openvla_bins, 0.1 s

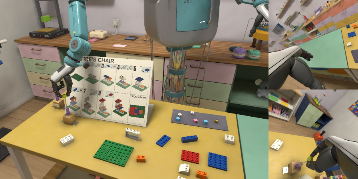R -307 22 853, 3 87 49, -91 22 -34, 5, tips 14 33 124, 15 61 125, 7 45 62. L 564 -229 858, 2 87 49, -32 -45 83, 96, tips 15 12 123, 21 -106 124, 4 -106 125. Base. Camera 580, -2 -87 -49

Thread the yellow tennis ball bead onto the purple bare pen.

128 135 132 128 128 128 0 128 128 128 128 128 128 128 128 128 128 128 128 128 128 128 255 128 128 128 128 128 128 128 128 128 128 128 128
